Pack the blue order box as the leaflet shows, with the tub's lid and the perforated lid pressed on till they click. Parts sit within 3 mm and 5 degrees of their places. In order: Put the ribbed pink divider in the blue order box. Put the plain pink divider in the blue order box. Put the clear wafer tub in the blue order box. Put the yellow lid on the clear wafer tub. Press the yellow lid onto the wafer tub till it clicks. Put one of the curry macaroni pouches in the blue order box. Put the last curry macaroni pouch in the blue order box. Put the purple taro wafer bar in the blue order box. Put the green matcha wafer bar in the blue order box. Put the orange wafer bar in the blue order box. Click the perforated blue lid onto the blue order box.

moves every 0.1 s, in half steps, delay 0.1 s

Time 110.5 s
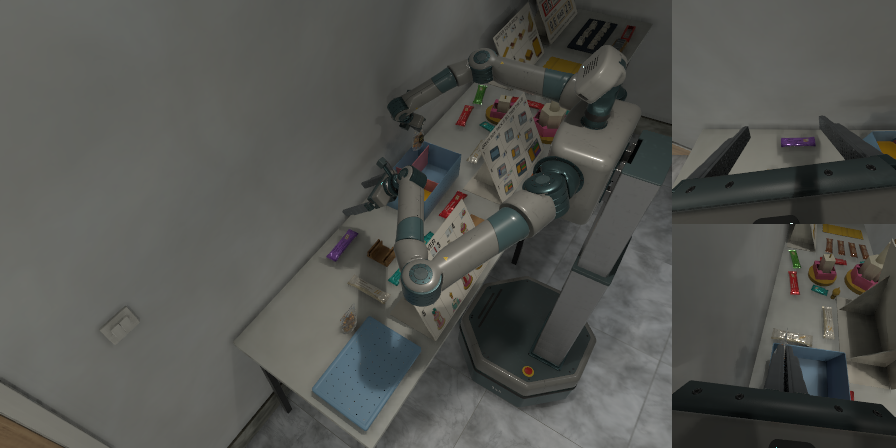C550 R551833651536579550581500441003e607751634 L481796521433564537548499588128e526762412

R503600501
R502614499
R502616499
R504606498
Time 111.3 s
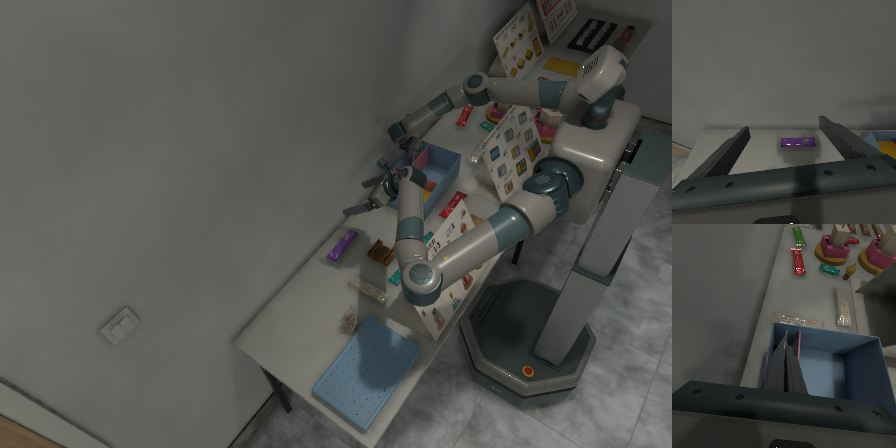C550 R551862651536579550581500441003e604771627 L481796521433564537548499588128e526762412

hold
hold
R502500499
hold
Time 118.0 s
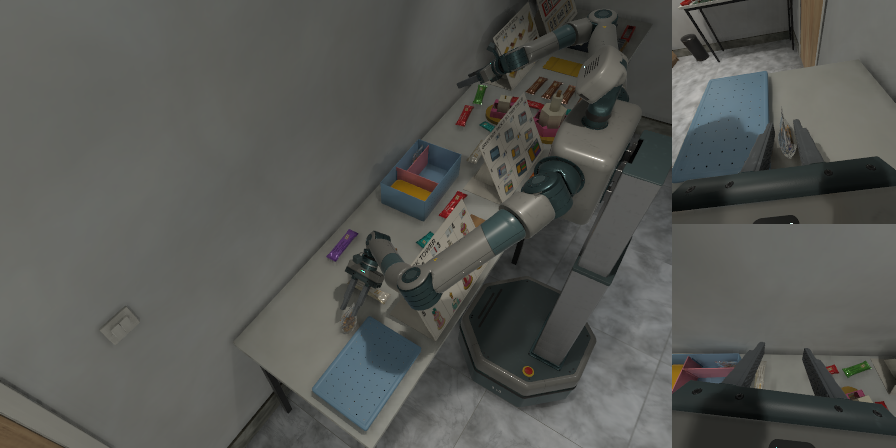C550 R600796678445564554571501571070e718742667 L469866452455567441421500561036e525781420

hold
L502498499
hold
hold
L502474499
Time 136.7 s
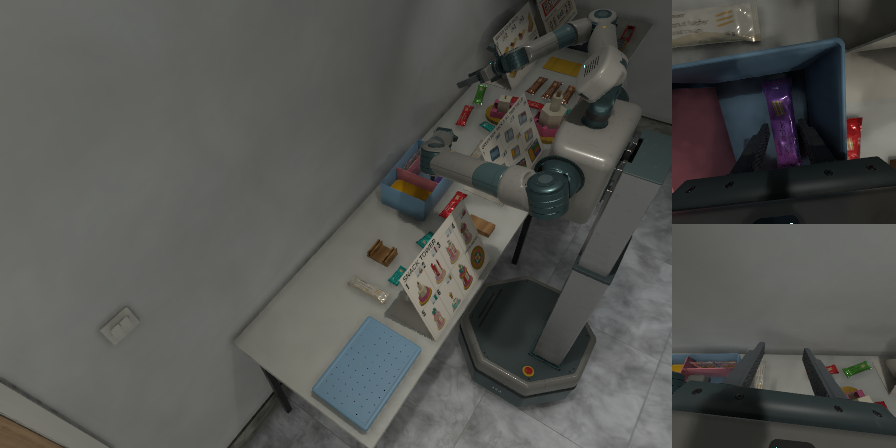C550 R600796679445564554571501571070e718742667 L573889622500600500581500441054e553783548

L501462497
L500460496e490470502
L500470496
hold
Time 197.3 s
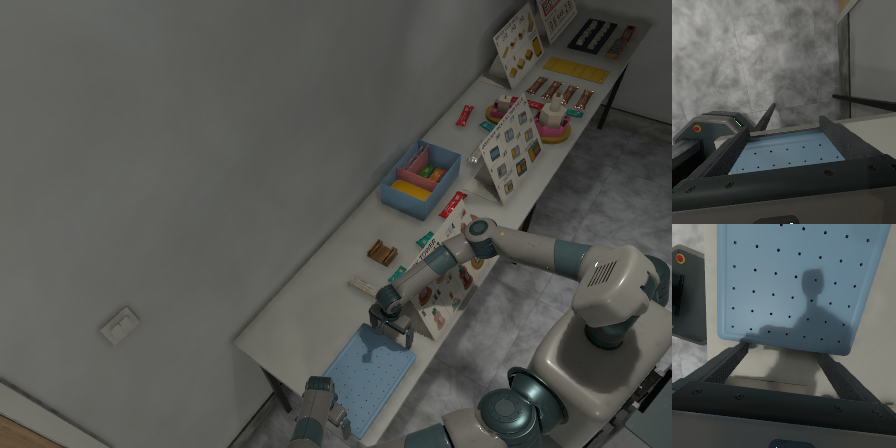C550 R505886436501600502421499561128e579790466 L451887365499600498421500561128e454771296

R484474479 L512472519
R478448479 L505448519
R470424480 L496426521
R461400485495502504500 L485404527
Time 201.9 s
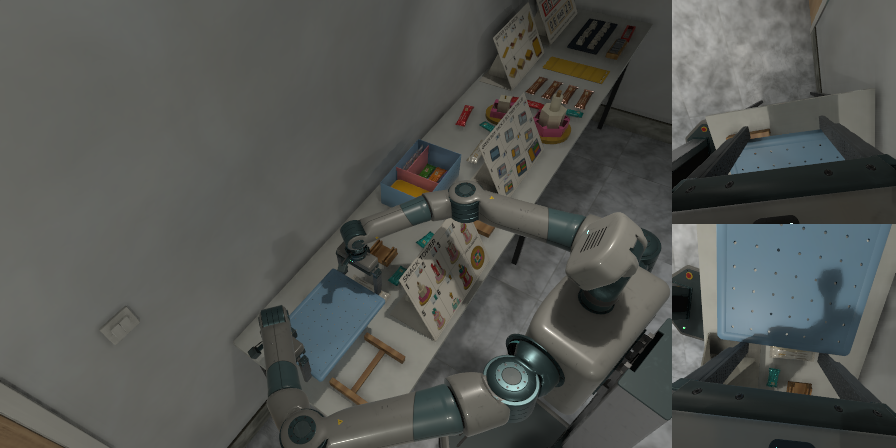C550 R483839466501600502422500562128e566762482 L427839396499600498422500562128e457755320

B540452511
B542449512
B545446513
B546445513
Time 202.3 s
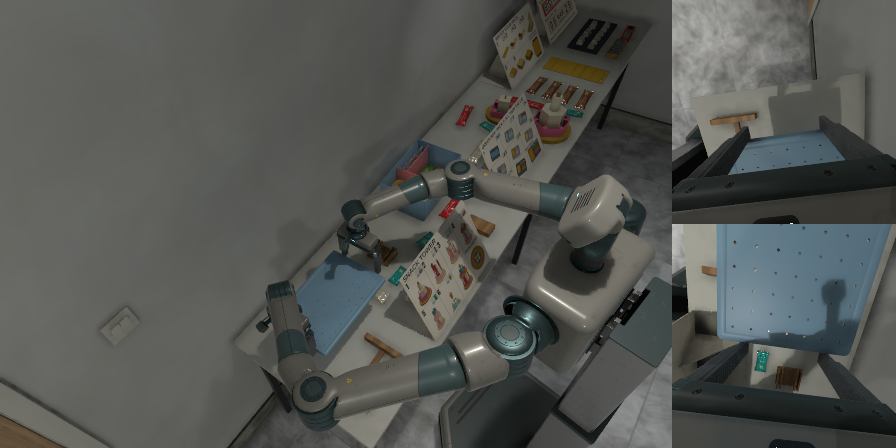C550 R483839487501600502420500560128e566762505 L430839415499600497420500560128e462755339

B545446513
B543448512
B540451511
B536456510
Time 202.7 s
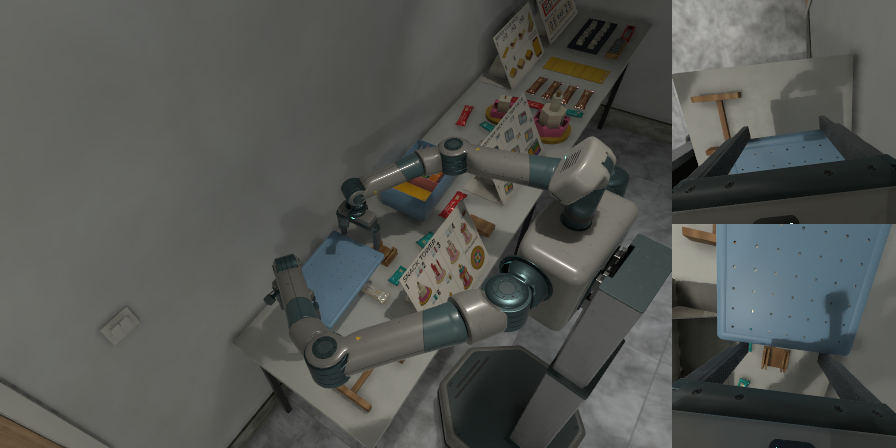C550 R483839511501600502418500557128e565762531 L433839437499600497418500557128e468755362

B531463509
B525470507
B518478505
B511487503
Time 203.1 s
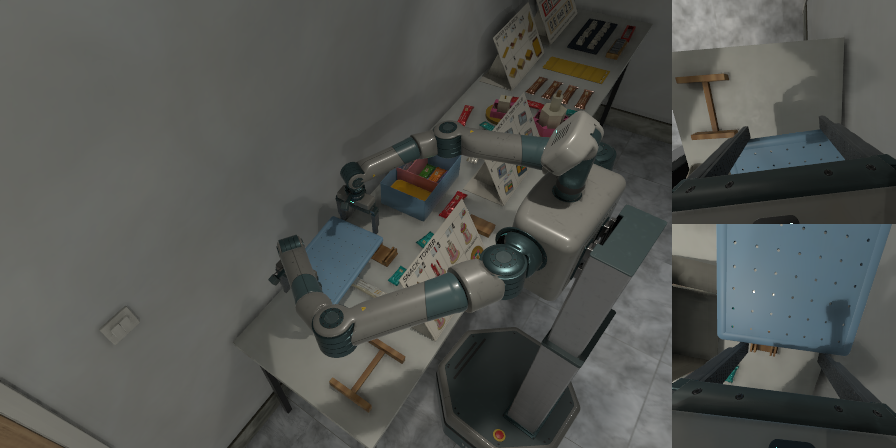C550 R483839527501600502416500555128e564762550 L434839453499600497416500555128e471755378

hold
hold
hold
hold
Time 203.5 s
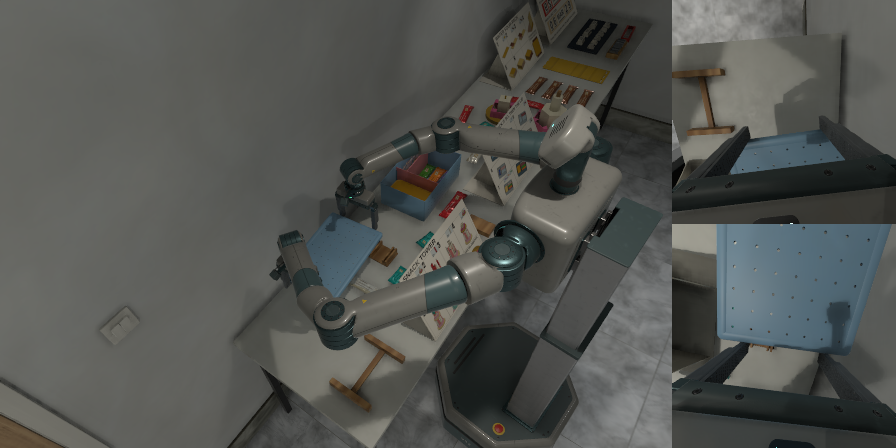C550 R483839531501600502416500554128e563762554 L434839456499600497416500554128e472755381

hold
hold
hold
hold
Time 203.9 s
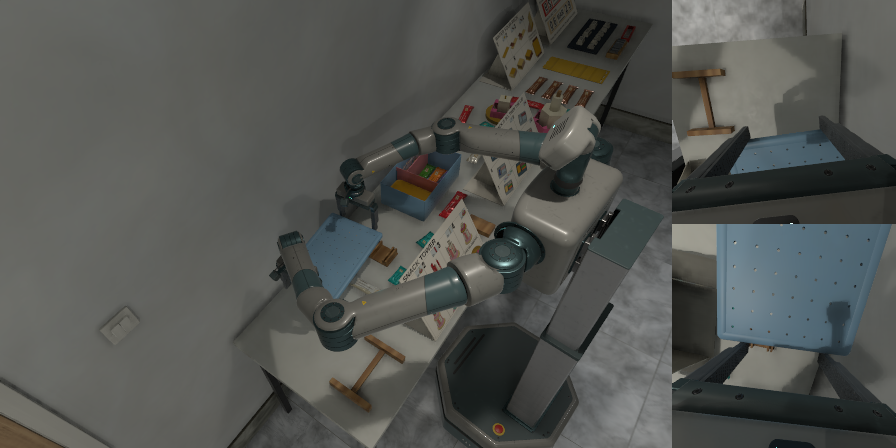C550 R483839531501600502416500554128e564762554 L434839456499600497416500554128e472755382

L515492517
R504494491 L524494532
R519496512 L537494550
R538496541 L554496577
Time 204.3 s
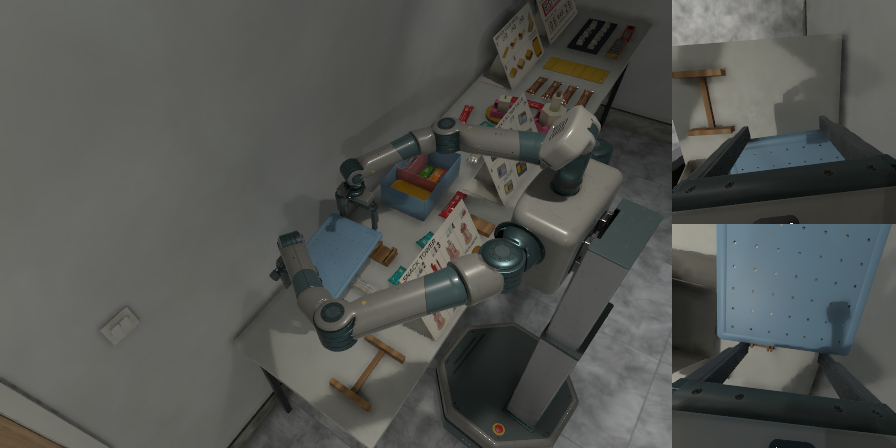C550 R483839531501600502416500554128e564762554 L434839456499600497416500554128e472755382

R557496562495502503500 L568496597505502497500
R569496578 L580498608
R576498585 L585498613
R578498589 L585498613
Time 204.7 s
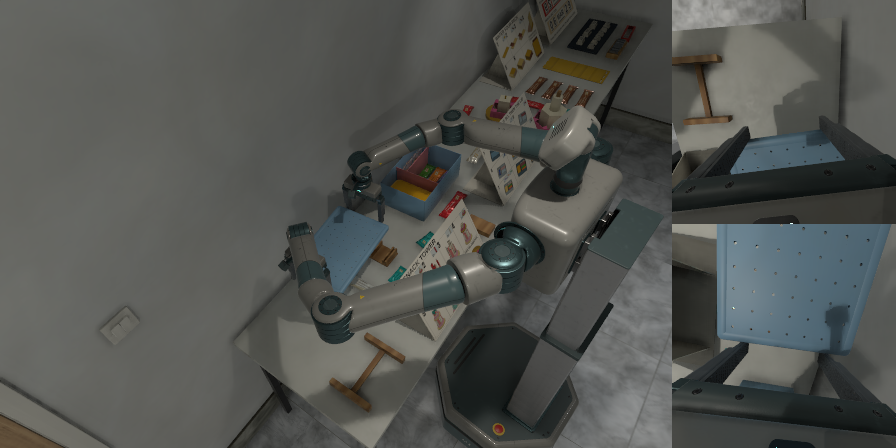C550 R490839541501600502416500555128e571762566 L442840466499600498416500555128e470756388

R580498592497502502500 L585496613504502500500
R581498594 L584496611
R581500599 L581496610504502500500
R582500600 L583498609
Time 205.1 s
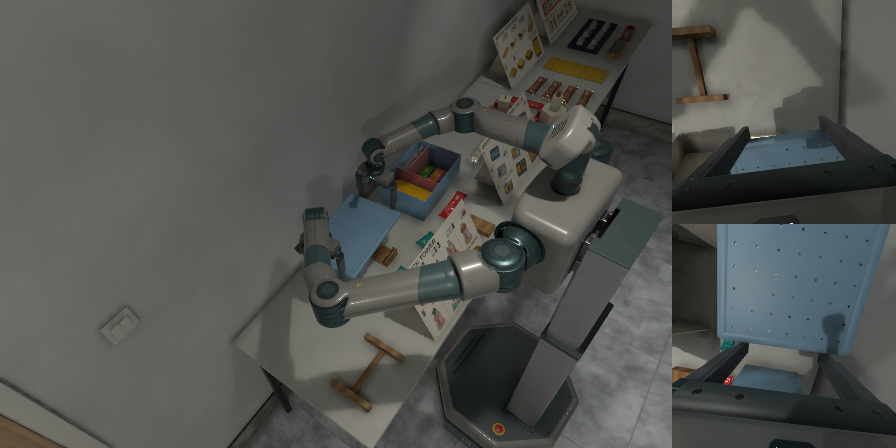C550 R502840556500600501417499555128e584761580 L453840482499600498417500555128e468758400

R581500603 L579500607503502498500
R586500603497502499500 L578500605
R585500605 L577498603502502499500
R586500607 L576498602
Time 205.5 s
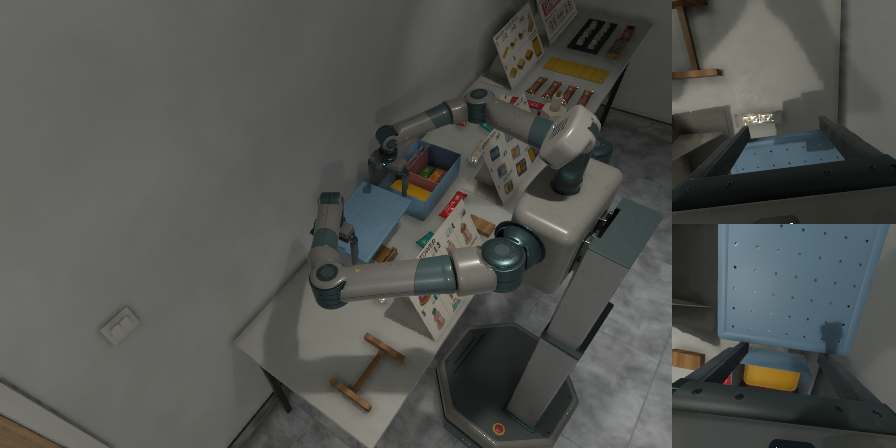C550 R514840572500600500417499556128e598761590 L465840498500600499417500556128e467760414

R584500608 L578498601
R581502603 L580502604503502501500
R580502597500502500500 L582502607
R577502592 L584504611
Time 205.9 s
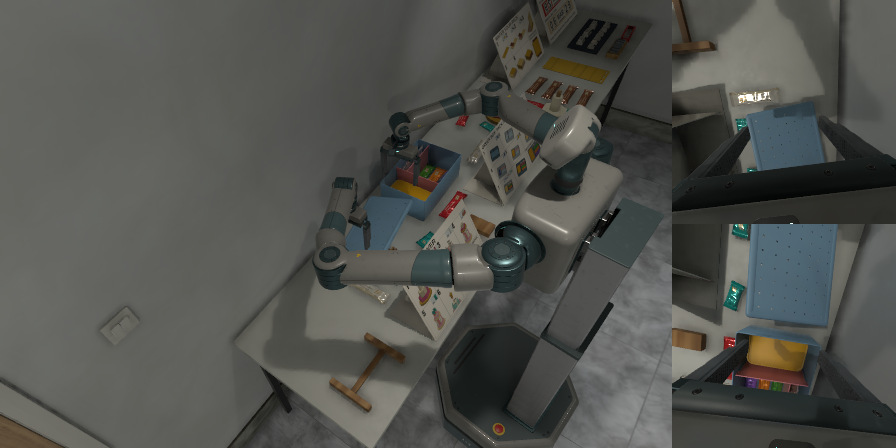C550 R527841588500600500417500556128e612761598 L477840514500600499417500556128e469762430

R574502591 L583500614500502500500
R571502590 L586500614
R571502590 L586500614
R570502589 L587502613
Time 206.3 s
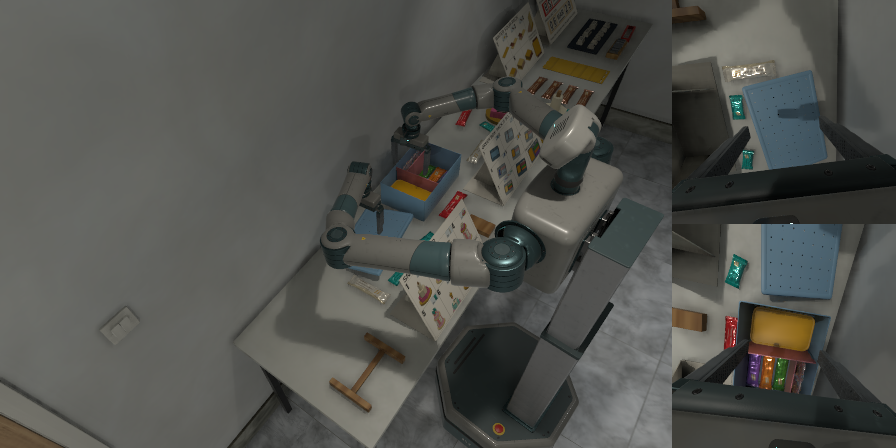C550 R538841603499600499418500557128e624761602 L489841531500600499418500557128e474764448

R571498586502502499500 L587500613
R570498584 L588500615
R568498585 L587502616503502501500
R569502587500502500500 L587502616
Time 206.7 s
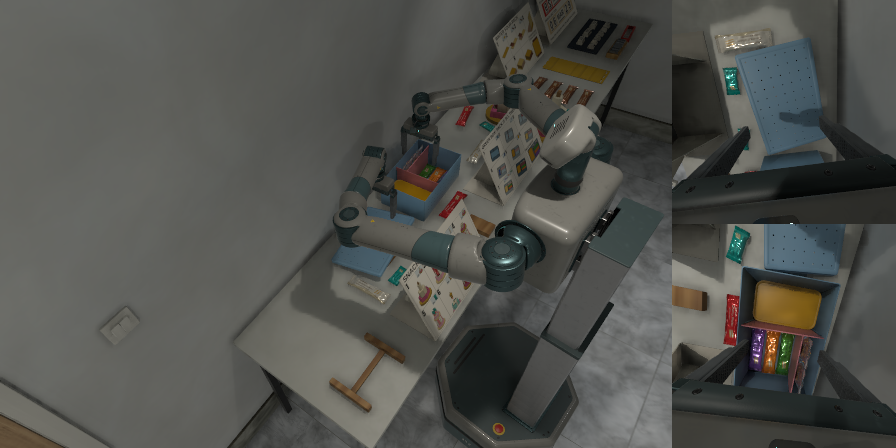C550 R549842617500600500418500557128e633761605 L502841549500600499418501557128e483765467

R569504587 L586502614
R569504587 L586502614
R568504585 L586504612
R565516583 L581514610501502502500
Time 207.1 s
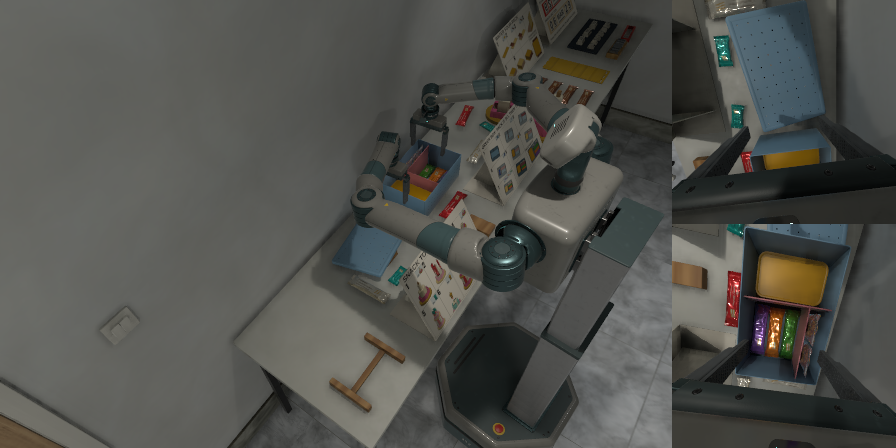C550 R560843631500600499418500558128e641761606 L516842568500600499419501558128e496766485

R563530576502502499500 L578530605
R552548560 L565550587
R535562540 L550562566
R517564518 L531564542
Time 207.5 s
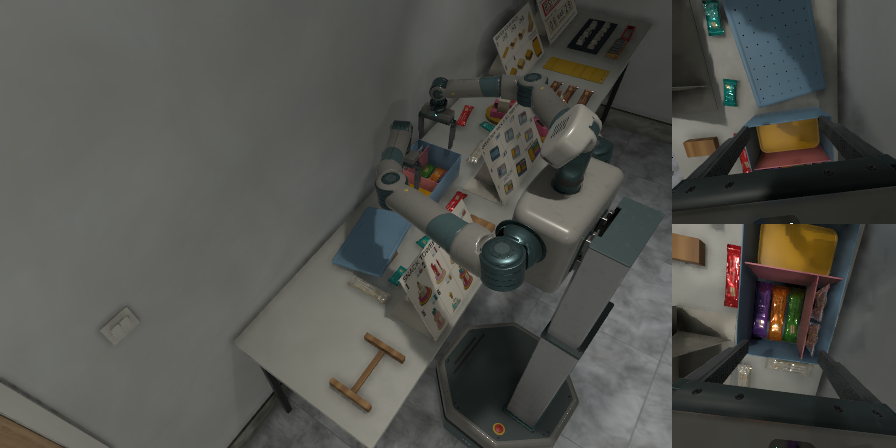C550 R570847643500600499419500558128e646763607 L528846585500600499419501559128e516768501

R503556501 L519558524
R499538494 L510540513
R498520492 L506522503
hold
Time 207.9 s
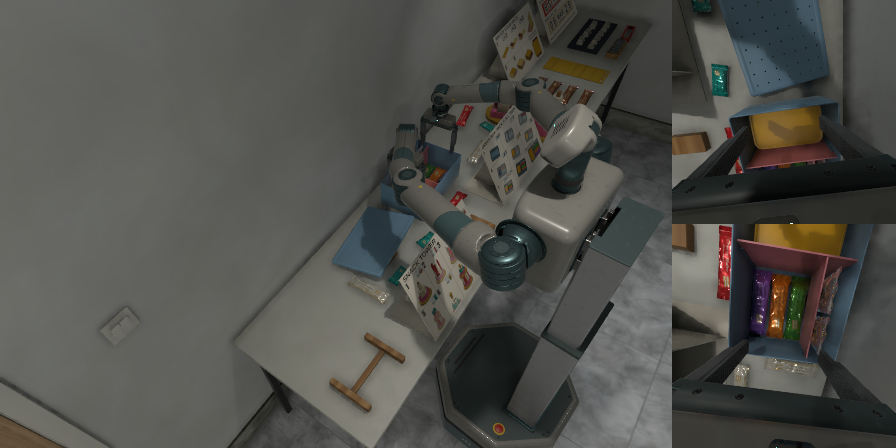C550 R571856646500600499419500558128e645768606 L532856591500600499419501559128e528773507

hold
hold
L500498496
hold
R498496497500500500460 L500498496
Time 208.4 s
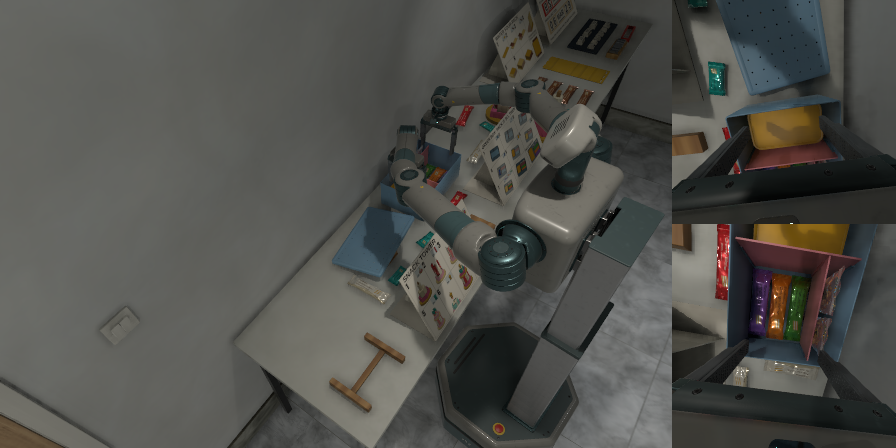C550 R571857645500600500419500558128e645768606 L533857591499600500419500559128e528773507

R497480495500500500460 L498482492
R493458488499498498460 L493460483501498497500
R472436468499496498488 L474438460
R447424441497496495500 L453428428498496497500
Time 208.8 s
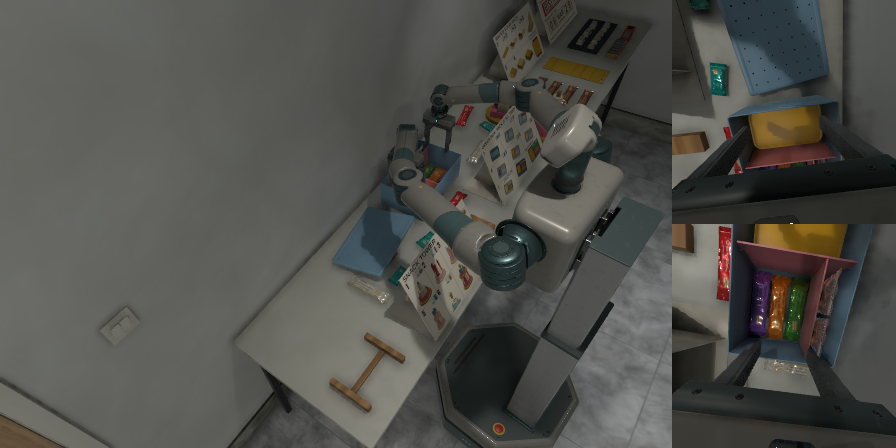C550 R571854645500600499419500558080e645767606 L532854591500600500419500558128e527773507

R416432412499494494500 L427440395497496495500
R394452391498494492500 L410460370496496493500
R381472380497494490500 L397482356495496491500
R375486374495494491500 L396494350493494492500
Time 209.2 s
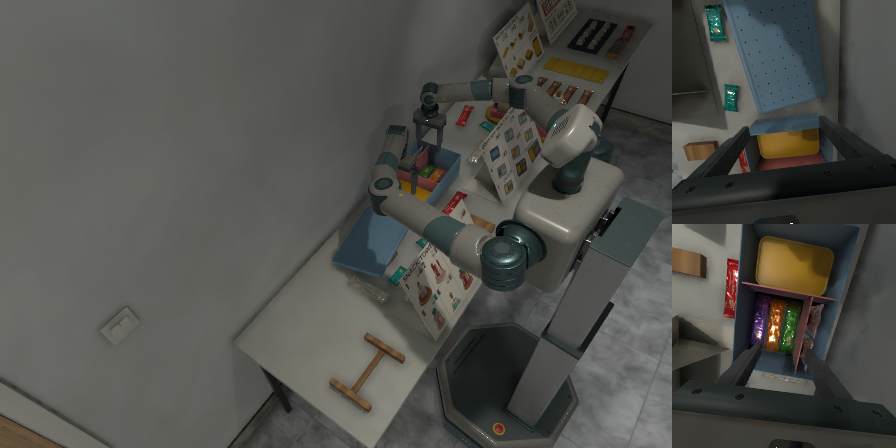C550 R558845632503600498417503556080e638763606 L521846576502600499418502557128e508768495

R374490372495494491500 L395500348493494492500
R376492371496492493500 L397502347493494492500
R375492369496492493500 L396504346494494494500
R375494369496492493500 L393504345494494494500
